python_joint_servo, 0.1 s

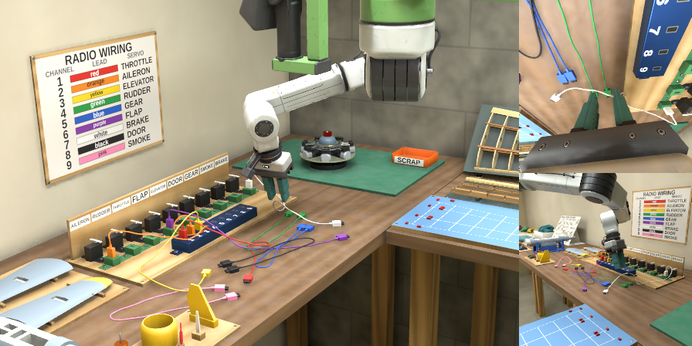R joints 64 84 -109 104 -118 85 -53, 745 -160 79, 6 -34 -94, 99 17 0, 28. Torso joints 507. Base. Camera -406 1360 756, 59 -74 -31, -79 -61 -3
arm.servo_j([1.111, 1.469, -1.901, 1.823, -2.052, 1.483, -0.928])
arm.gripper.move(0.028)
torso.move(0.507)
base.move(0.000, 0.000, 0.000)

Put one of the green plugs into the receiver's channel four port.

arm.servo_j([1.052, 1.459, -1.952, 1.832, -2.135, 1.517, -0.853])
arm.gripper.move(0.025)
